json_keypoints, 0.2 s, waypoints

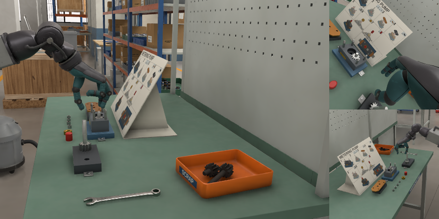R 660 186 144, 0 1 -100, 86 51 0, 46, tips 15 17 122, 23 78 123, 6 78 123, -8 31 78, -18 32 70. Base. Camera 848 -760 388, 3 96 -26, 100 -2 3
{"arm": {"points": [659.4, 185.1, 263.6, 631.1, 169.0, 143.4, 688.1, 202.7, 143.7], "thumb": [15.0, 17.0, 121.8], "index": [23.4, 78.0, 123.2], "middle": [6.2, 78.3, 122.8], "ring": [-8.3, 31.3, 77.9], "little": [-18.4, 32.0, 70.3]}, "base": [0.0, 0.0, 0.000]}

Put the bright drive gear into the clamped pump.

{"arm": {"points": [653.8, 139.0, 262.6, 625.5, 122.2, 142.6, 682.1, 155.7, 142.6], "thumb": [15.2, 17.5, 121.6], "index": [23.4, 78.2, 123.2], "ring": [-8.3, 30.9, 76.7], "little": [-18.1, 32.2, 70.8]}}
